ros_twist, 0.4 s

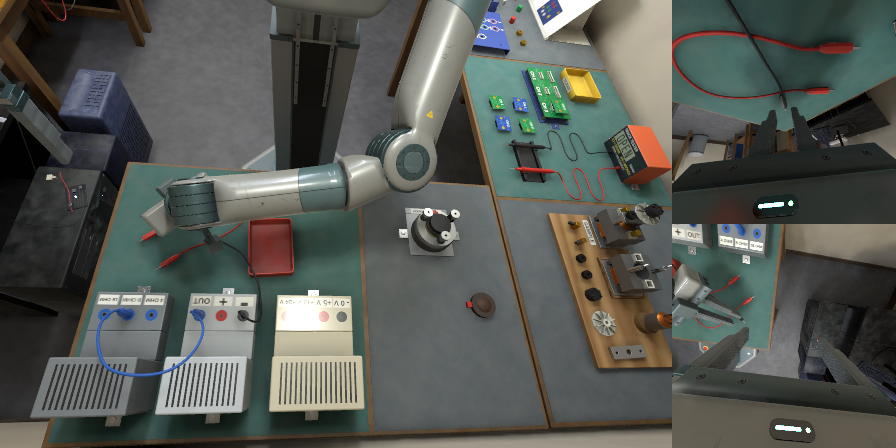R 422 -473 233, 0 0 -100, 0 -100 0, 128. L 399 -304 44, -41 -46 -79, 75 -66 0, 27. Base. Camera 757 -42 722, -43 13 -89, 1 99 14

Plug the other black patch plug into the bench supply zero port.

right_twist: {linear: {x: 0.000, y: 0.000, z: 0.000}, angular: {x: 0.00, y: 0.00, z: 0.00}}
right_gripper: {position: 0.128}
left_twist: {linear: {x: -0.001, y: -0.002, z: -0.040}, angular: {x: 0.00, y: 0.00, z: 0.01}}
left_gripper: {position: 0.027}
cmd_vel: {linear: {x: 0.000, y: 0.000}, angular: {z: 0.000}}
